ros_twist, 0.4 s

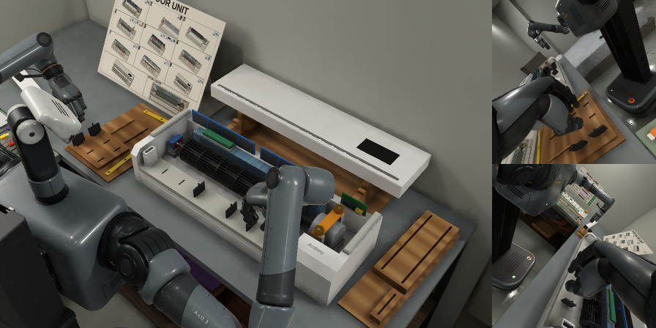R 308 -342 226, 2 7 -100, 11 99 8, 15, tips 16 31 123, 25 63 125, 6 62 124, -13 40 67. L 446 397 132, -1 -18 -98, 25 95 -17, 20, tips 17 -29 123, 25 -65 124, 6 -65 124, -13 -40 66. Base. Camera -378 -718 1165, 62 37 -69, 51 -86 0

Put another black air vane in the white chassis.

right_twist: {linear: {x: 0.000, y: 0.000, z: 0.000}, angular: {x: 0.00, y: 0.00, z: 0.00}}
right_gripper: {position: 0.015}
right_thumb: {thumb_x: 0.000, thumb_y: 0.000, thumb_z: 0.000}
right_index: {index_x: 0.000, index_y: 0.000, index_z: 0.000}
right_middle: {middle_x: 0.000, middle_y: 0.000, middle_z: 0.000}
right_ring: {ring_x: 0.000, ring_y: 0.000, ring_z: 0.000}
left_twist: {linear: {x: 0.002, y: 0.018, z: -0.101}, angular: {x: -0.01, y: -0.01, z: -0.02}}
left_gripper: {position: 0.020}
left_thumb: {thumb_x: 0.000, thumb_y: 0.000, thumb_z: 0.000}
left_index: {index_x: 0.000, index_y: 0.000, index_z: 0.000}
left_middle: {middle_x: 0.000, middle_y: 0.000, middle_z: 0.000}
left_ring: {ring_x: 0.000, ring_y: 0.000, ring_z: 0.000}
cmd_vel: {linear: {x: 0.000, y: 0.000}, angular: {z: 0.000}}
